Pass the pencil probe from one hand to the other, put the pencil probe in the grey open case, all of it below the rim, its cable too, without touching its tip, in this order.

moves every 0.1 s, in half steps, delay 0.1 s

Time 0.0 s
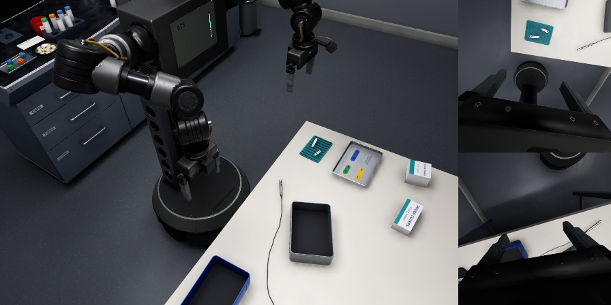C546 R472697405500600500563500578110e416602413 L551675490500600500437500422110e561601549

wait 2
R498498498
R493494493500498500500
R486490491500498498500
R481488485498496498500
R476484482498496498500e475488505
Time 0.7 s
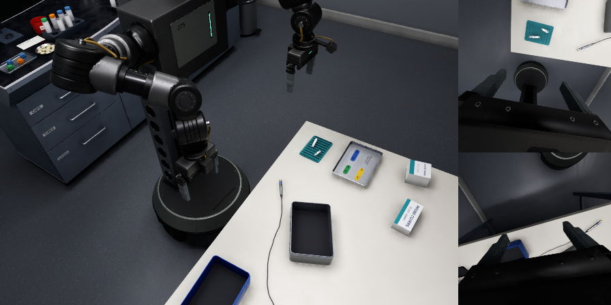C546 R471696403500600500562500579110e414602413 L551675490500600500437500422110e561601549

R471482479497494496500e469486508
R467480478497492496500e459486508 L500500502
R461478477497492496500e455490509
R456476476499492496500e449490510
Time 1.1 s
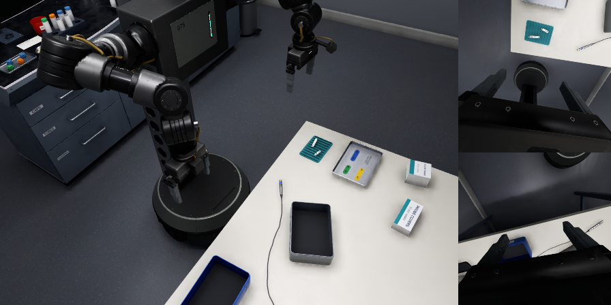C546 R465693399503600498558500581110e407599414 L551675490500600500437500422110e561601549

R453478477499490494500e443492511
R451478477499488494500e439494512
R447480480498486492500e436498515
R446484484500484492500e432504516
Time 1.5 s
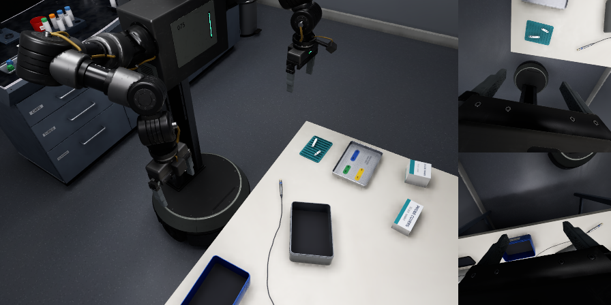C546 R455688394507600498552498585110e395598416 L551675490500600500437500422110e561601550

R445488489500482490500e430510516
R447492490500482490500e430514516
R450498494502480487500e430522516
R455502499501476485500e430530516
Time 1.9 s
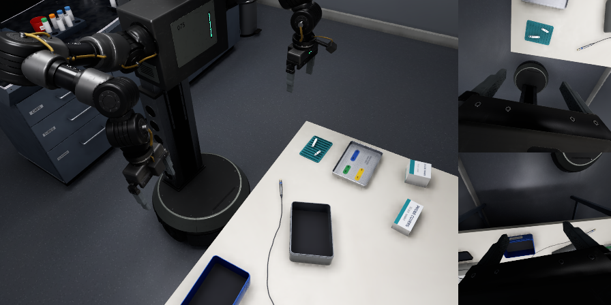C546 R444686391515599499541495591110e380600420 L551675490500600500437500422110e561601550

R460508504501474484500e432536516
R465514509500472482500e436542515
R474518513502472481500e441550512
R485522515500470480500e449554510
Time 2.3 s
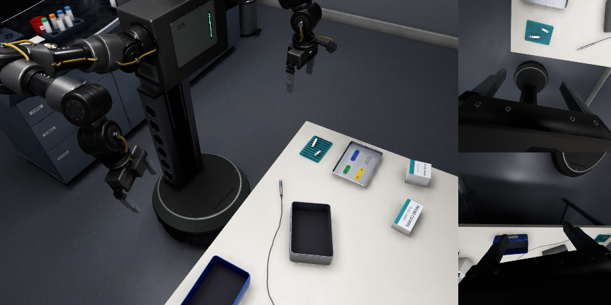C546 R435687392526596504523490597110e366607423 L551675490500600500437500422110e562601549

R495526515500466478500e455560507
R505528517497464476500e464570501
R516528521497462474500e473574497
R527530525495460473500e483572495
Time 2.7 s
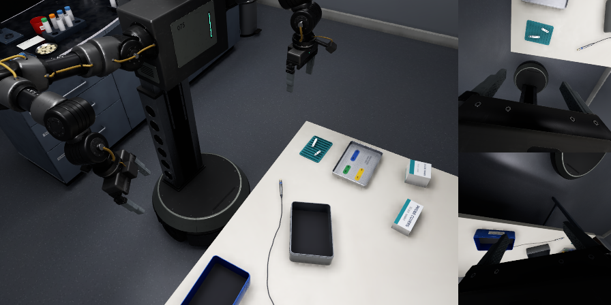C546 R434692395540591511497489599110e356620424 L551675490500600500437500422110e561601550

R538528527493458473500e494568491
R549524531491456473500e503570485
R560520533490452471500e516568478
R568514533488450470500e526562476
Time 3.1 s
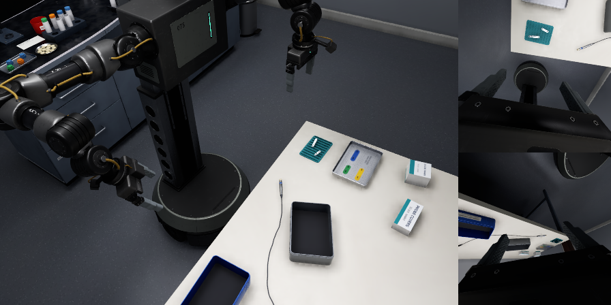C546 R441698401552583521466497594110e354635423 L551675490500600500437500422110e561601550

R570510533484452473500e532556475
R572504533482452473500e540550474
R574498532480452473500e547536470
R575492530478450474500e555524471
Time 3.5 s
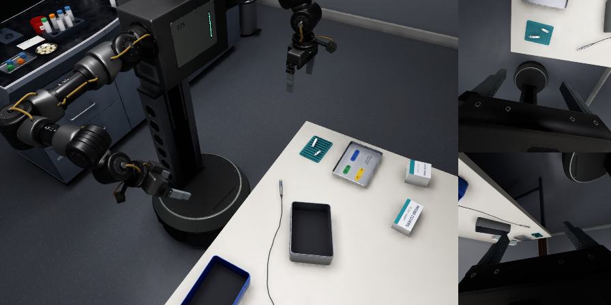C546 R456700408558574533436516575110e361647417 L551675490500600500437500422110e562600549

R575488530476452474500e557514470
R571484529475452476500e560506474
R567480527473454477500e560498472
R564476526473454479500e563488477
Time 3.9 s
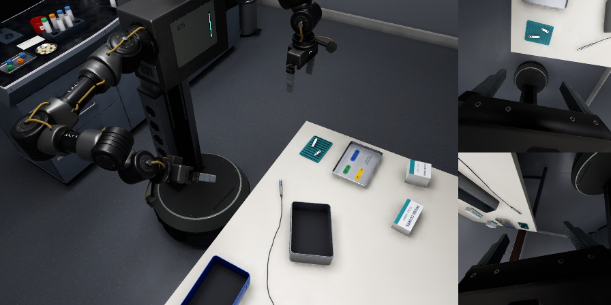C546 R471698414558570542420540545110e373651411 L551675490500600500437500422110e561601550

R560474525472454481500e565480479
R555472522470456482500e561474480
R549472519470458484500e556464485
R544470516471460485500e555458487
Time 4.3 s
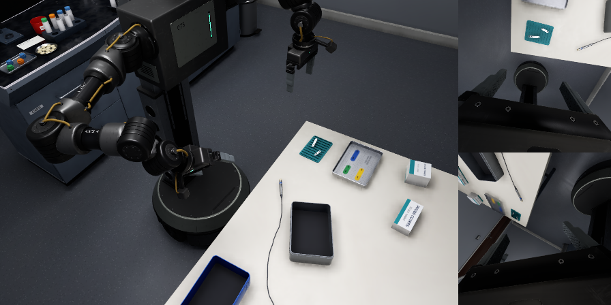C546 R483693419553571546418557507110e386647406 L551675490500600500437500422110e561601549

R539468513469462488500e551454488
R535468509469464488500e548454494
R528470507471466489500e540450498
R523470504472468491500e537448501
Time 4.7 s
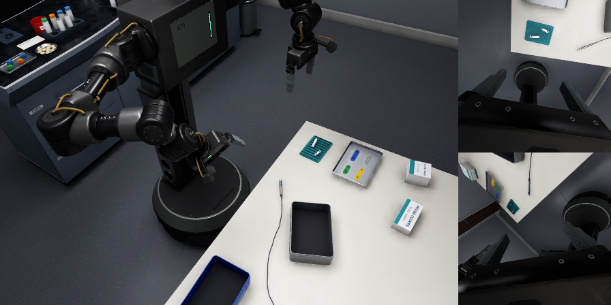C546 R492687421548576544427562472110e397638404 L551675490500600500437500422110e561601549

R520470500474472493500e533448504
R516470497475474495500e527450505
R513472495477476496500e524454505
R511474496477478496500e522456508
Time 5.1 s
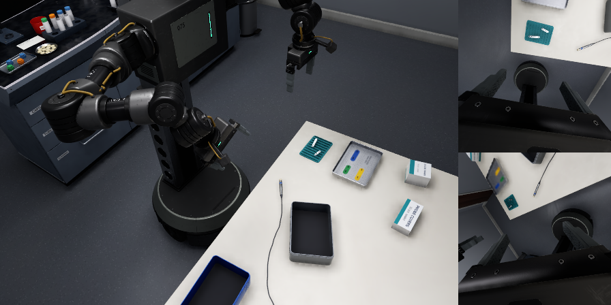C546 R496681421543581539439558446110e404627405 L551675490500600500437500422110e561601549

R507476495479480498500e518460509
R505478495481484498500e514464509
R505480495485486497500e510468508
R503482495487488498500e507474507
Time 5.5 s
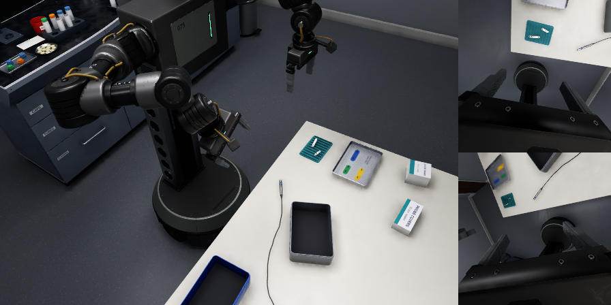C546 R498676420539586532449550430110e408619406 L551675490500600500437500422110e561601550

R503486493490492500500e507478507
R501490496492494500500e505484505
R502492498494496499500e503488504
Re500492502
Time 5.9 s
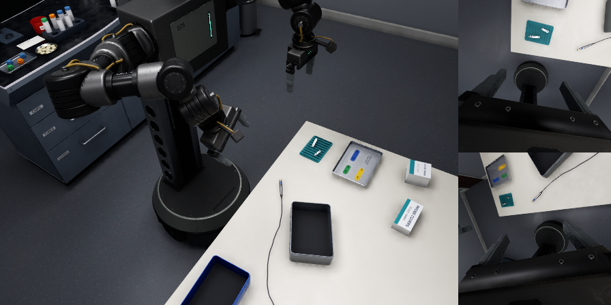C546 R498673419538588528455544423110e409614408 L551675490500600500437500422110e561601549

hold
hold
R500498500498492498496 L495508487496506499496e493496497
R500498500495486495489 L493518473493512497488e488492492
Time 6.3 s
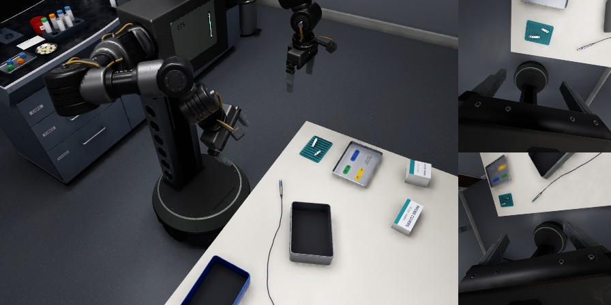C546 R498673419538588527456543422110e409613408 L551675490500600500437500422110e561601549

R500500500491480494500 L487528456489522494500e483490485
R500500500488474492492 L482536442484528493491e484500479
R500500500486468491500 L477544435480532492500e489516474
R500500500485466489492 L478546431480532492492
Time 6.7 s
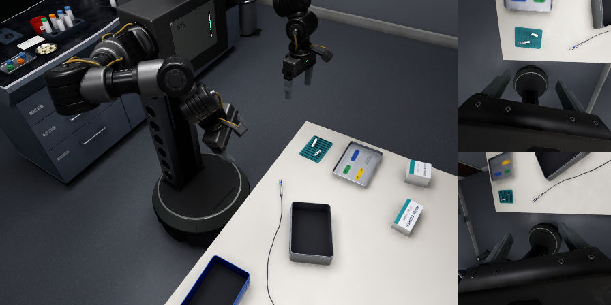C546 R499672419538588528469540414091e410612408 L548680481503600492427497432089e558599546

R500500500485466489500 L478546431480534492500
R500500500486468491492 L478546431480534492491
R500500500486466491500 L476546429478534492500
R500498502486466491492 L476546429478532492491
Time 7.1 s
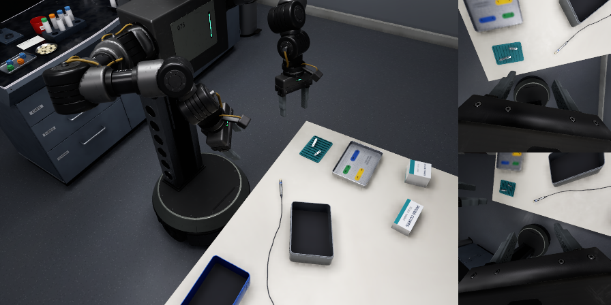C546 R498672419538588527494532405075e409612408 L544690467505597478413494452072e557606540

R500498502485466489500 L478544431478532490500e490534471
R500500502485466489492 L476546431480534490492
R500500500486468491500 L476544431480534492500
R500500500486468491492 L476546429480534492489
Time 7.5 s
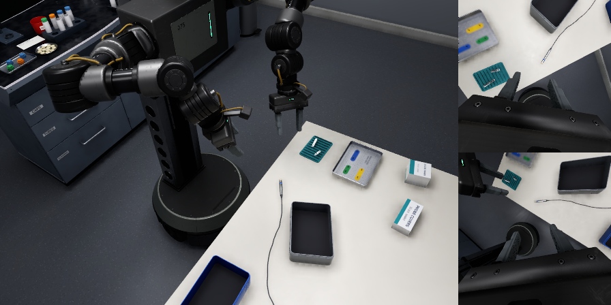C546 R499672419538588528520521404059e409611409 L539699453504593463404494474055e555614533

R500500500485466489500 L476558431480532492500
R500500500488466490492 L478570439480530492500
R500500500488468490500 L482586453485522495500e491572475
R500500502488472490497 L490592469489514496500
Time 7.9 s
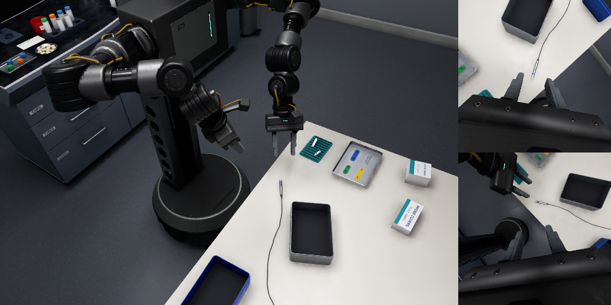C546 R498672419538588528544510410043e409611409 L534711439499587451400498498044e552626527

R500498502490478492500 L495578487
R500498500493484495500 L497556496
R500498502496492499500 L500528500
L500512502500502500500
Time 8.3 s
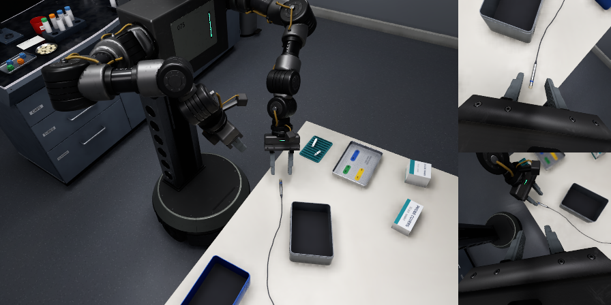C546 R499672419538588528558501419040e409610409 L532727435498585447400500504044e551638524

hold
L500500500500500500500
R500500500
L500508498500500500495
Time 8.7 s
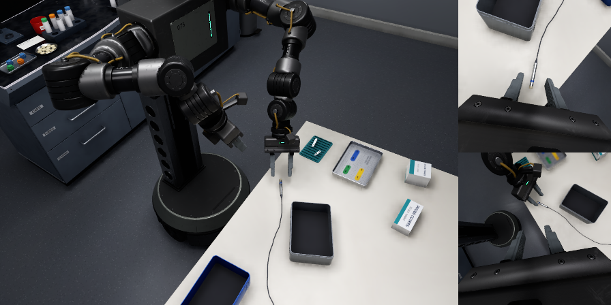C546 R499672419538588528559500419040e409610409 L533728435497585447400500505044e551640524

L501520494
L502534489500500500488
L502542487
L500542490e491548494
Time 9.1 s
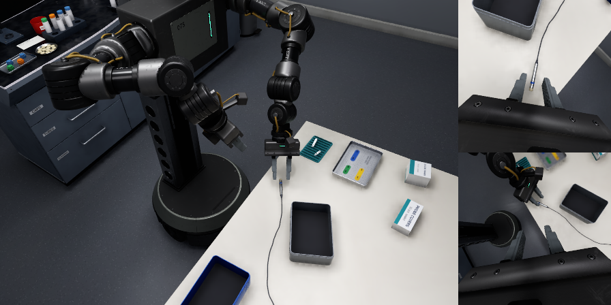C546 R499672419538588528559500419040e409610409 L533732433497585447400500505032e550643523

L500536492e493546497
L502524498e498530502
L500510500
hold
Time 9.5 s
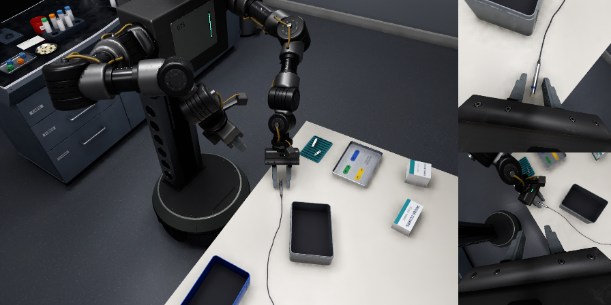C546 R499672419538588528559500419040e409610409 L533739432497585447400500505032e548651522

hold
L500504500500500500468
hold
hold
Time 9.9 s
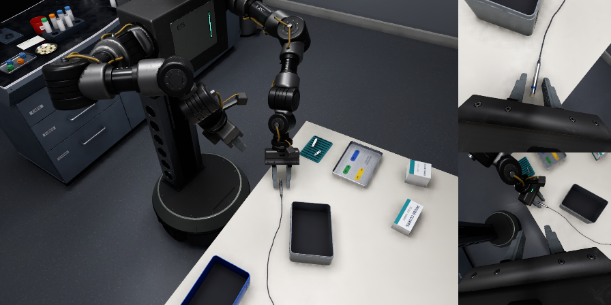C546 R499672419538588528559500419040e409610409 L533739432497585447400500505032e548652522

hold
L502504500
hold
hold
hold
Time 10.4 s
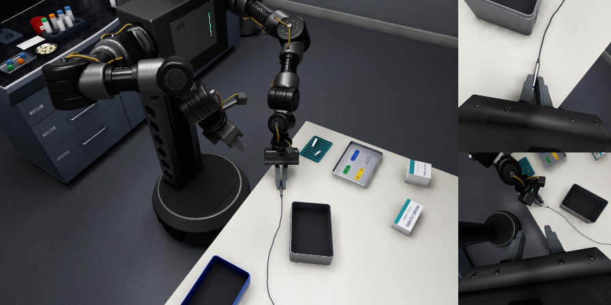C546 R498672419538588528559500419040e409610409 L533739432497585447400500505009e548652522

L502486502
L503466504
L501444506
L498436509500502500500
L500424510500508500500
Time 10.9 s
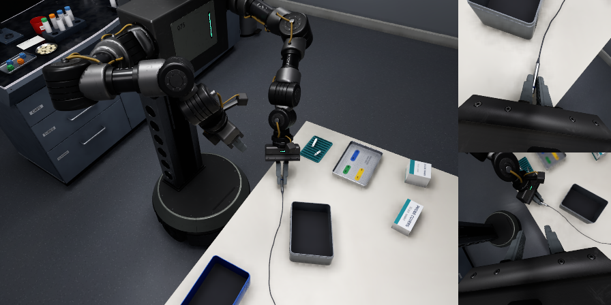C546 R499673419538588528559500419040e410610409 L533734432497585447400500505009e550647523

L500422512500514500500e518436517
R507500505 L503426516500524500500
R517500513 L504432518502532500500
R529500521e523490504 L504438518500536502500
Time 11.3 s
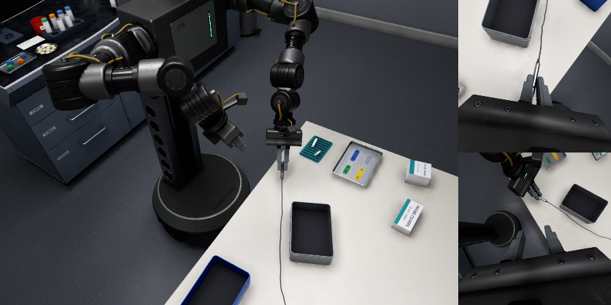C546 R499672419538588528559500419040e410610409 L533718435493585447401501515009e554635527

R536502527 L504442518500536502500
R546502534 L504444518500536502500
R550502537500500500497 L504444518500538500500
R555502540 L504444518500538500500
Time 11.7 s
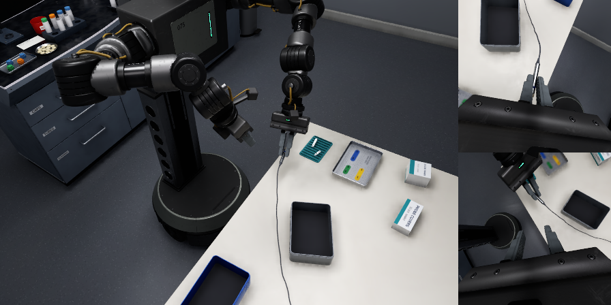C546 R506673424537589528559500419040e417608410 L534706438479585451408500539009e558627532

R555502542 L505444517500536500500
R555502542 L505442517500536500500
R555500540 L504444520500536500500
R548502535 L504446518500534500500
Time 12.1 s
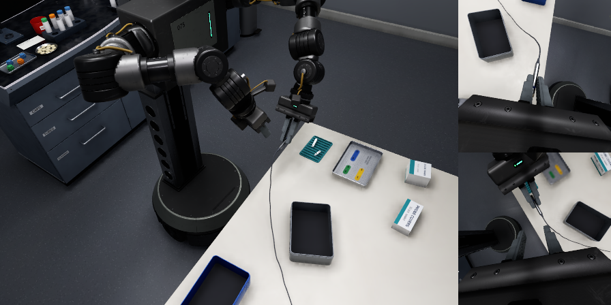C546 R518673433537589528559500419037e428607412 L535694442467585458422500562009e558619534

R538500527 L503450516500532500500
R527500521 L502460512502526500500
R517500515 L500472510502518500500
R510500508
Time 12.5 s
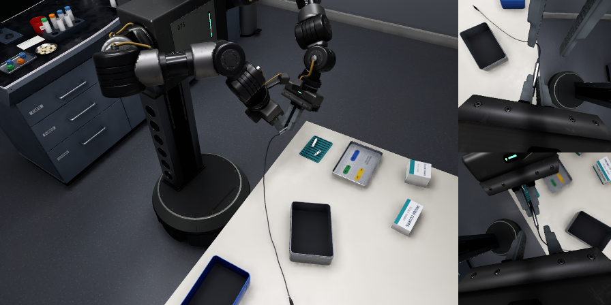C546 R526673439537589528559500419037e437607414 L536684445459585467438500578009e556613535

L500496502
hold
hold
hold
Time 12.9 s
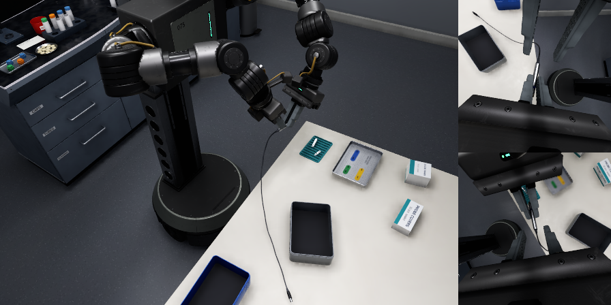C546 R527673440537589528559500419037e438607414 L536682446458585469441500581009e555612534

hold
R505512503500498500496e505498503
R510524508498498500492e517504505
R515532511498500502500e523510504
R517534513498500502500
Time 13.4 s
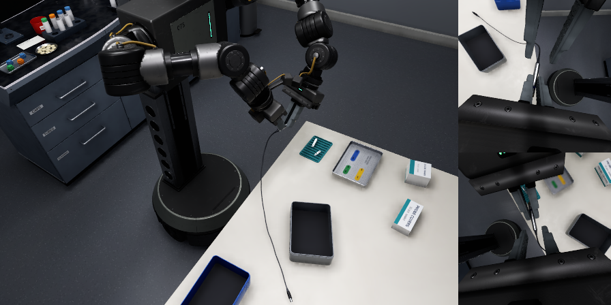C546 R528676440537589528560500420029e440607415 L535682446458585469441500580009e555612534

R514534509
R510528508
R505514505
hold
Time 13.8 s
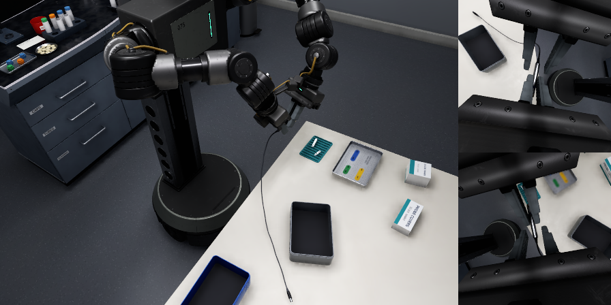C546 R531682443536589527560500420029e444610415 L536682446458585469441500580009e555612534

hold
R500500500500500500471
R500500500
hold
hold
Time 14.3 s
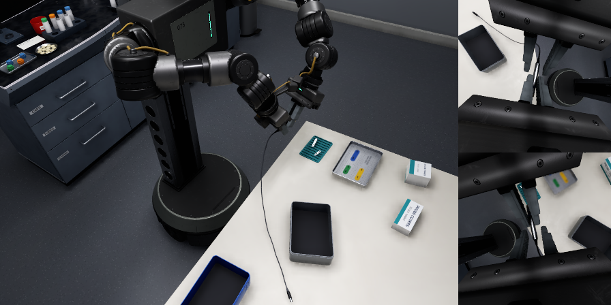C546 R531683443536589527560500420019e444611415 L535682446458585469441500580009e555612534

hold
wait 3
L500500500500502500526
hold
hold
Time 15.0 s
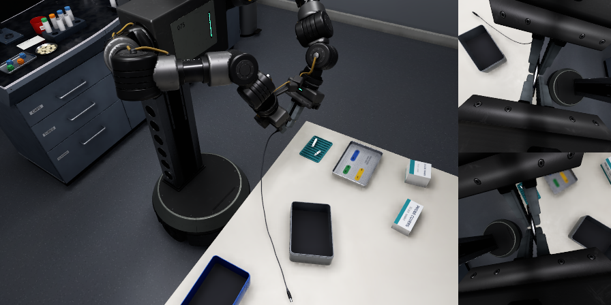C546 R531683443536589527560500420008e444611415 L536682446457585469441500581009e555612534

hold
hold
hold
L503492504
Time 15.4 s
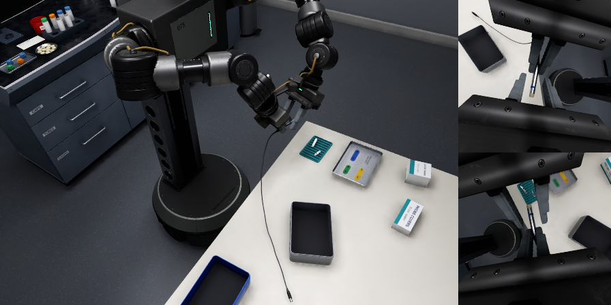C546 R531683443536589527560500420008e444611415 L536682446457585469441500581035e555612534

L510476508
R493494495 L520456518e507468527
R481484485 L529440533e512456538
R472464471499504496500 L537438552e524454556
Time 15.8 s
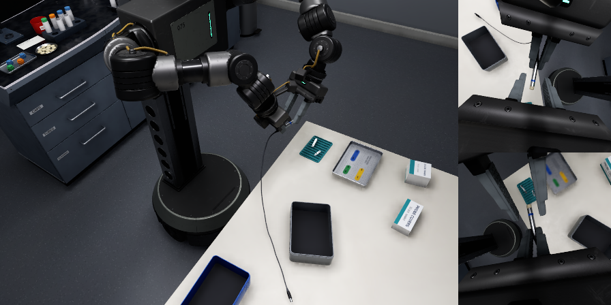C546 R531682442536589527560500420008e444611415 L539676448457585469441500581035e555609536

R471442455500510492500 L539452572e537460574
R485422444499516486500 L542468587e544464585
R504410440500520482500 L541478594e545472593
R516404440500524478500 L541484594e540478590
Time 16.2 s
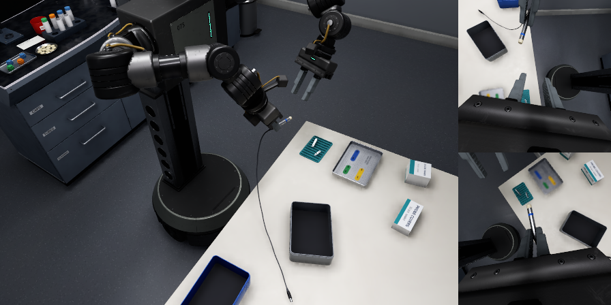C546 R526670432545586524553496415008e433607413 L547667464458585469441500581035e562600550

R520404437499526476500 L538488590e533482585
R520404437499526476500 L531490575e522484569
R518404435499526476500 L521492555e514488550
R518402435499526476500 L513494532e508494531
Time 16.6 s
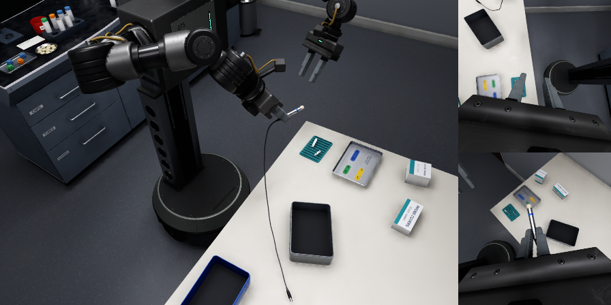C546 R530650419562577514535488407008e425603413 L554664481457585469441500581035e569596568

R520402435499526476500 Le503498514
R520404437499526476500
R518404435499526476500
R518402435499526476500
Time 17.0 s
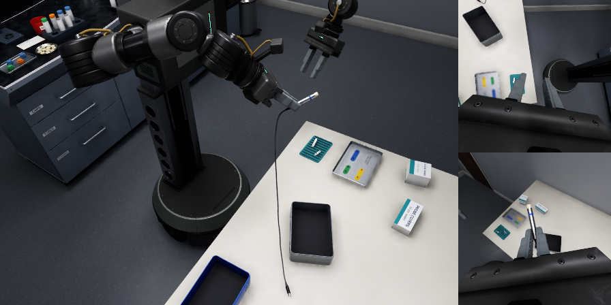C546 R534629406576565501515484402008e421600414 L555664483457585469441500581035e570595571

R518400435499526476500
R516400436499526476500
R516402436499528474500
R516402436499528474500
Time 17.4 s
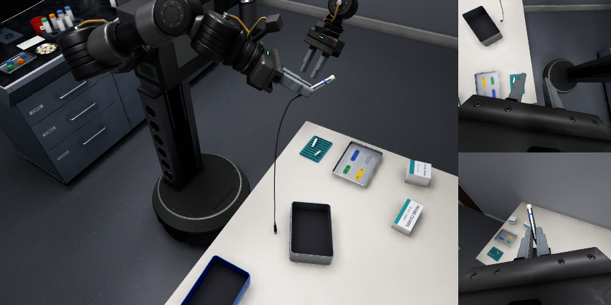C546 R537609392585552486494483402008e422596416 L555664483457585469441500581035e570595571

R515402434499526476500
R516412438499526476500
R520426445499528474500
R523448453499530474500
